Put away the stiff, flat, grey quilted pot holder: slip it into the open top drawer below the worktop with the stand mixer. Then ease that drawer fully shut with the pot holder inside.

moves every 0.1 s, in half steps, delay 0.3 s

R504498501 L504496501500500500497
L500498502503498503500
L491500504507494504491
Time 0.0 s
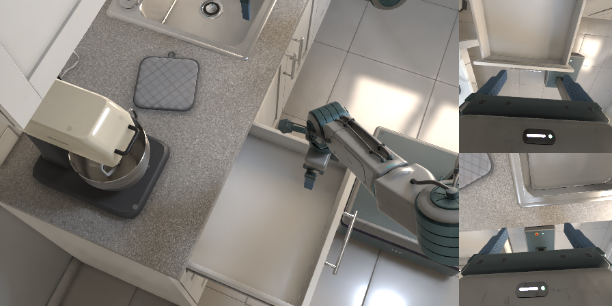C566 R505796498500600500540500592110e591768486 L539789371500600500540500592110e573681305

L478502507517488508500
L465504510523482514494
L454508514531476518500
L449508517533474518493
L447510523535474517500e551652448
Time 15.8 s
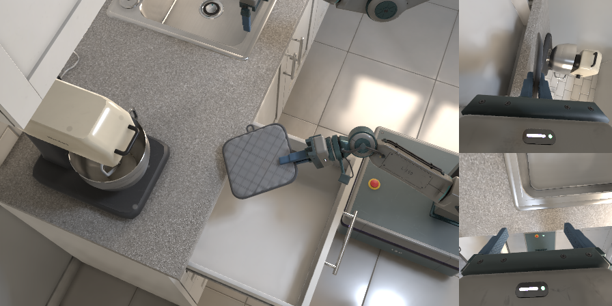C566 R505809498500600500540500592110e591781486 L522828387406531485469405495009e652826352

L457596465506462485500
L439602479508466485500
L431600488507472487500
L432594490507476489500
L439580488506482491500
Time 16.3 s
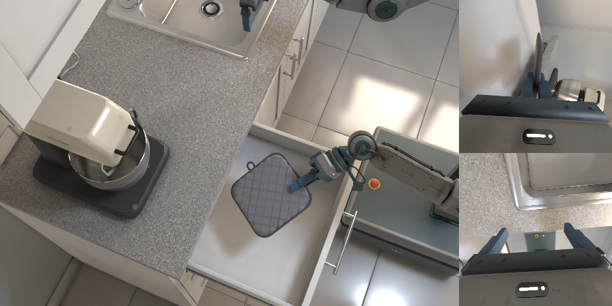C566 R505809498500600500540500592110e591781486 L526839372420542458463409481009e649826353

L450566484503488495540
L461548483503494497540
L471536483502498499540
L482518488500500500540
L493510494500500500540
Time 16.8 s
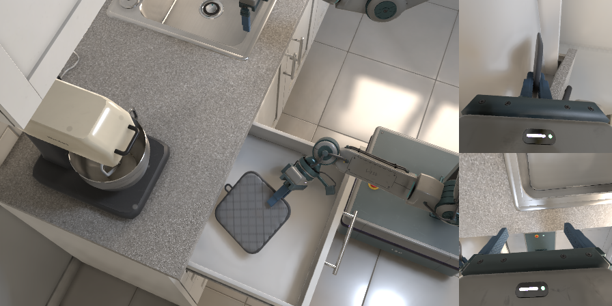C566 R505809498500600500540500592110e591781486 L512859369431550448460413470009e632830360

L505516503503500497531
L514530511508500492500
L524546518511500486500
L532554522514500483500
L541548528512500482500
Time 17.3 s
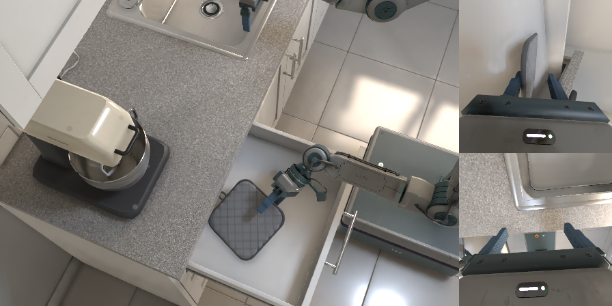C566 R505809498500600500540500592110e591781486 L508864367432551447459414469049e628830359

L549534536512500484500
L556520542510500486500
L558504542509500488506
L546474533509500490500
L532446522509500490509
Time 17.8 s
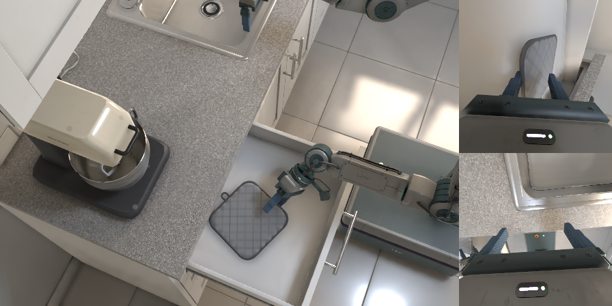C566 R505809498500600500540500592110e591781486 L514874371438562452451422462050e631830362

L516434510506500491500
L505442503506500493500
L502462500
hold
hold
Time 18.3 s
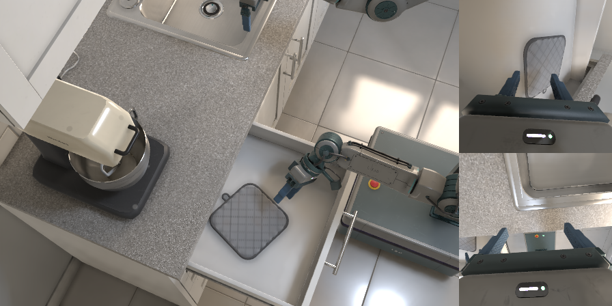C566 R505809498500600500540500592110e591781486 L522869378444570456445429457059e636831364

hold
hold
hold
hold
hold
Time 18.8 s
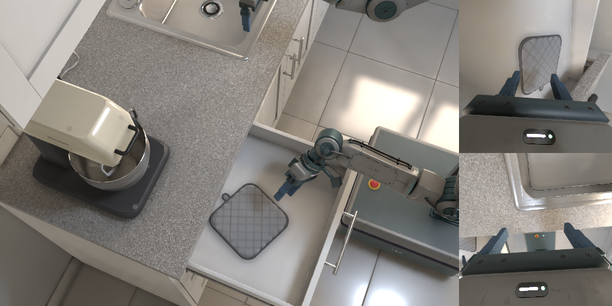C566 R505809498500600500540500592110e591781486 L522865378445572457443430456059e635830363

L501498502
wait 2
L517486496500500498500
L535470490501502496503
L562446480503502495500
L584426475503504495505
L600416468504504493500
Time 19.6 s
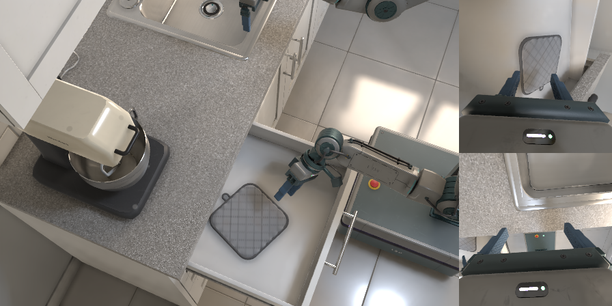C566 R505809498500600500540500592110e591781486 L523864378445572457443431456059e635830363

L606416468504504491500
L613424467507506489500
L621440467507506487506
L629468467508508485500
L633498468508508485504
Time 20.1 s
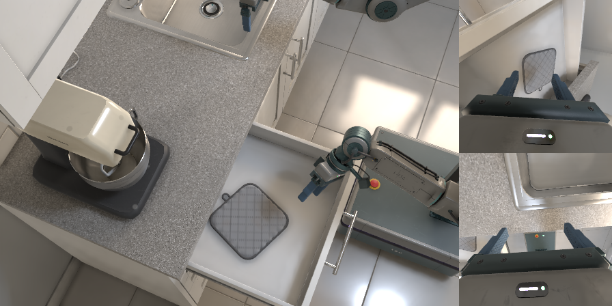C566 R505809498500600500540500592110e591781486 L541850372448576461438435455064e645826350

L632532472508508483500
L625558476510508484500
L612580477510508484500
L599592474508508483504
L581602472507506487500
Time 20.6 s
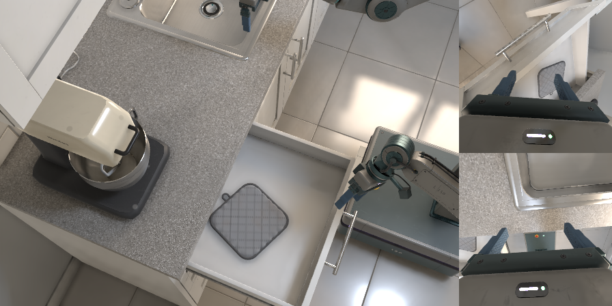C566 R505809498500600500540500592110e591781486 L567847366454583469430444456074e662812330

L565608470507506489500
L551608469504504491500
L538604470504504493500
L522586478
L505566489503502497500
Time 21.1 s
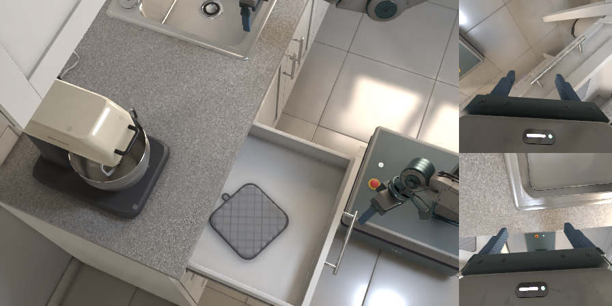C566 R505809498500600500540500592110e591781486 L585868361461589476423454457078e678799323

L487540501
L471518512
L463506516
L456500520
L443500525497504503500
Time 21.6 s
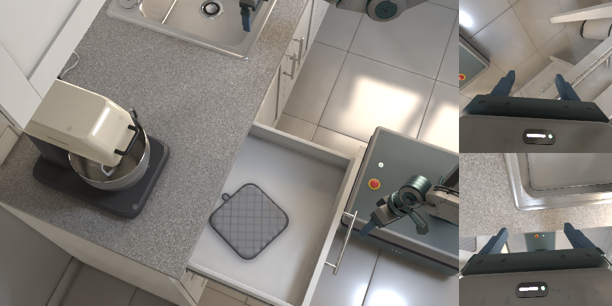C566 R505809498500600500540500592110e591781486 L587884357463590478420457457078e679800324

L422500533496510507500
L398500542495516511500
R500500502 L382502546495518513500
L373502550494520515500
L371502550494520515500
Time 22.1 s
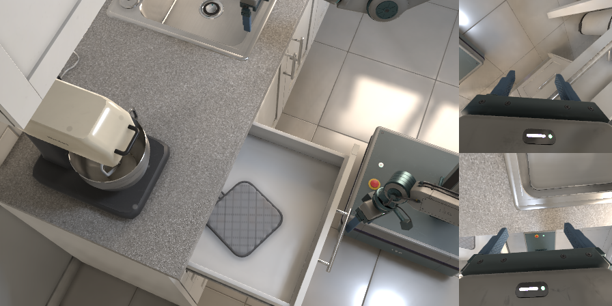C566 R505809498500600500540500592110e591781486 L576885361461589478420455460078e673807329

L373502550496520516500
L375500551496520516500
L375500549496518516500
L375500549496518516500
L375500549496518518500
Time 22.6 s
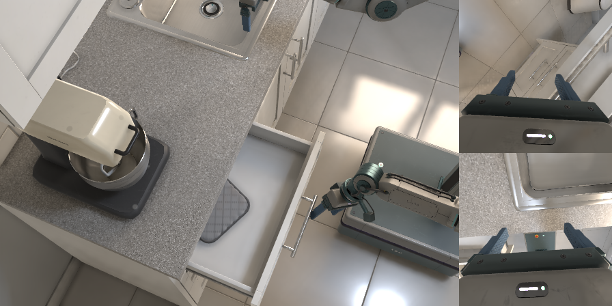C566 R505809498500600500540500592110e591781486 L550886371450584481420446472078e658819340

L375500549498518516500
L377498549498518516500
L379498550498518516500
L387498545498518516500
L398496542501516515500
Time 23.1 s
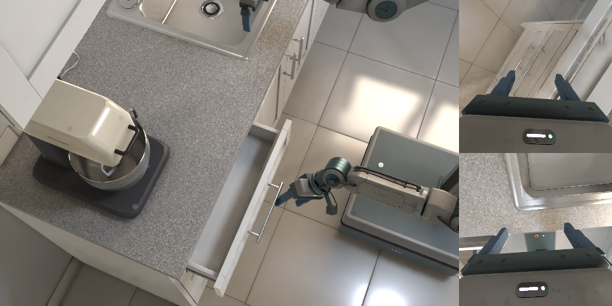C566 R505809498500600500540500592110e591781486 L524887380439578486424438483078e640827350

L418496534501512513500
L438496527502510511500
L454496520
L464494514501506506500
L468494515
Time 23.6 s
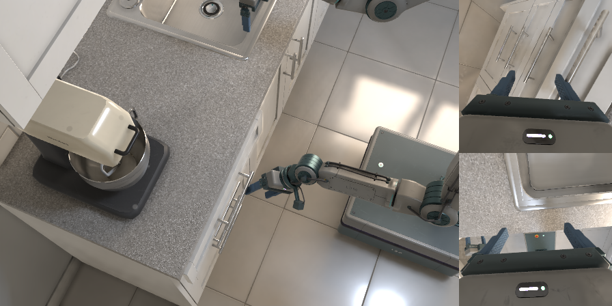C566 R505809498500600500540500592110e591781486 L502888389431572493428431492078e624829359

L468494513499506506500
L468494513501504506503
L475494511501504504500
L486494507
R506496501 L497498503500502502500
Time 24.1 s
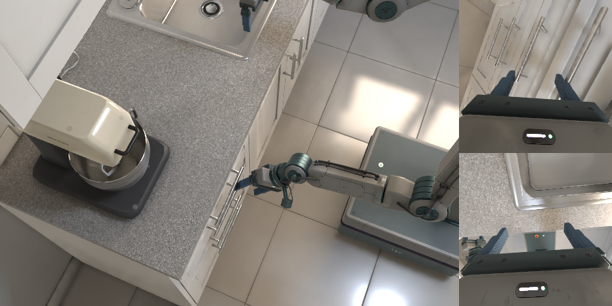C566 R505809498500600500540500592110e591781486 L494888392429570496430428495078e617829363

hold
hold
hold
hold
hold
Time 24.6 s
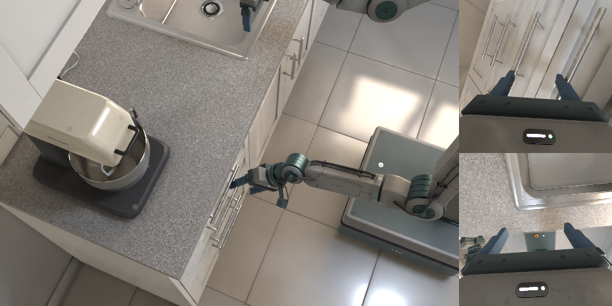C566 R505809498500600500540500592110e591781486 L491888392427569498432427496080e614829364

hold
L513494497500500500505
L529492488500500500515
L559484477
L586476465498500500522
L600458460
L598444459500500500506
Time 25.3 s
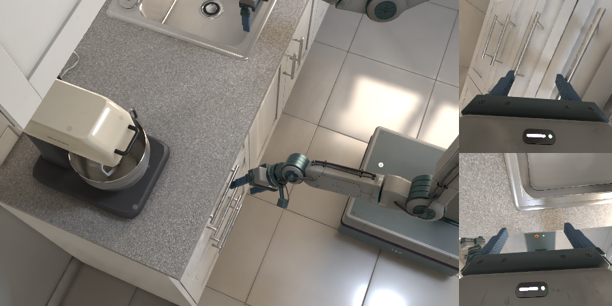C566 R505810498500600500540500592110e591781486 L492887392427568498432427495081e616829363

L588438465
L577440471
L558452479
L540464487
L522478493
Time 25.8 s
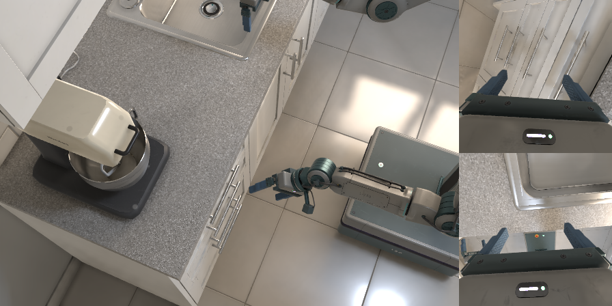C566 R505809498500600500540500592110e591781486 L511879385427568498432427496109e632827350

hold
L504494499
hold
hold
hold
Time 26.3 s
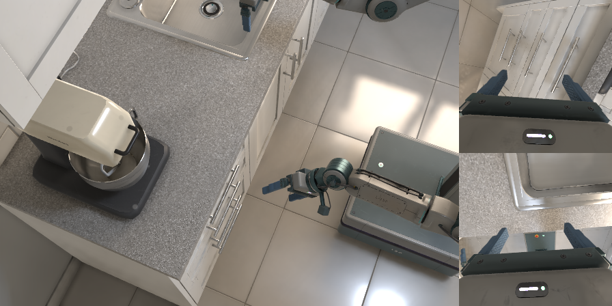C566 R505809498500600500540500592110e591781486 L519873382427569498432427495109e639824343

hold
hold
hold
hold
hold
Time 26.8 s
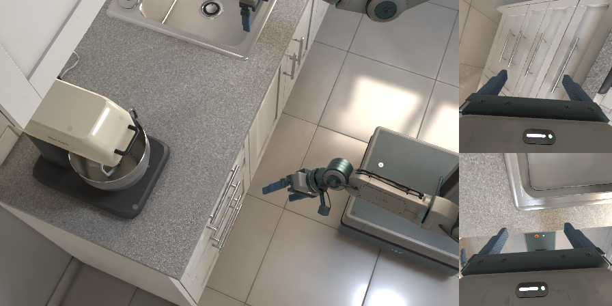C566 R505809498500600500540500592110e591781486 L519873382427569498432427496109e639824343

hold
hold
hold
hold
hold
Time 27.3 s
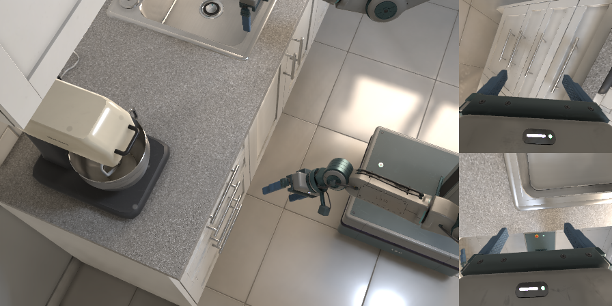C566 R505809498500600500540500592110e591781486 L519873382427569498432427496109e639824343

done
